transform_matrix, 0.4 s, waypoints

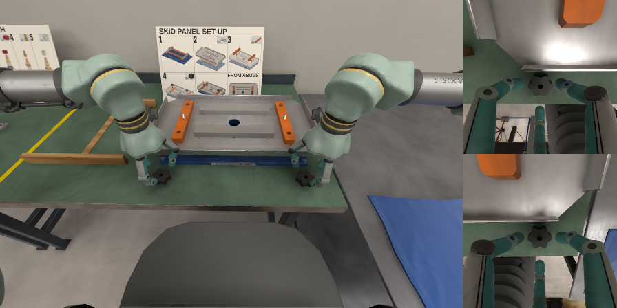R 386 -210 915, 0 0 -100, -52 -85 0, 59, tips 0 -37 146, 32 19 147, -32 18 146. L 394 202 911, 0 0 -100, 49 -87 0, 59, tips 0 37 147, 32 -19 147, -33 -19 147. Base. Head 0 48. Camera 104 0 1295, 67 0 -75, 0 -100 0
right matrix: 0.853 -0.522 0.000 0.386 -0.522 -0.853 -0.003 -0.210 0.002 0.003 -1.000 0.915; gripper: 0.059; thumb: 0.000 -0.037 0.146; index: 0.032 0.019 0.147; middle: -0.032 0.018 0.146
left matrix: 0.874 0.486 0.000 0.394 0.486 -0.874 0.004 0.202 0.002 -0.003 -1.000 0.911; gripper: 0.059; thumb: 0.000 0.037 0.147; index: 0.032 -0.019 0.147; middle: -0.033 -0.019 0.147
base: 0.000 0.000 0.000
head: 0.002 0.839

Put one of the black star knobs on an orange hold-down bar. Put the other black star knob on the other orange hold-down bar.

right matrix: 0.866 -0.499 0.007 0.387 -0.499 -0.866 0.000 -0.209 0.007 -0.003 -1.000 0.875; index: 0.033 0.018 0.147
left matrix: 0.874 0.486 0.000 0.393 0.486 -0.874 -0.005 0.201 -0.003 0.004 -1.000 0.876; thumb: 0.000 0.038 0.147; index: 0.033 -0.019 0.147
